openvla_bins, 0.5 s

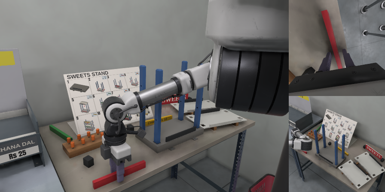R -89 252 646, -1 95 31, 56 26 -79, 36. Base. Camera 457, 1 -95 -31

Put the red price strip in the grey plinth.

128 128 128 128 128 128 0 128 128 128
